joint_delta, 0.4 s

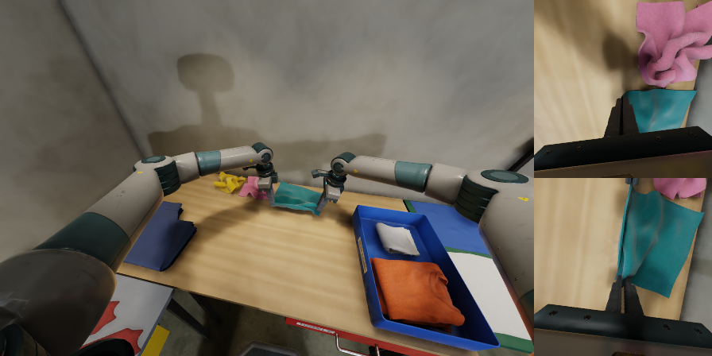R joints 84 27 -103 79 -89 65 -36, 696 -133 51, 4 15 -99, 100 -4 3, 6. L joints 75 23 -87 77 -97 76 -38, 692 82 59, 0 -18 -98, 100 0 0, 3. Torso joints 746. Base. Camera 141 14 680, 75 12 -65, 16 -99 0

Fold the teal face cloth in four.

R491471485463481506477510 L495503498509496496506497 B500500500
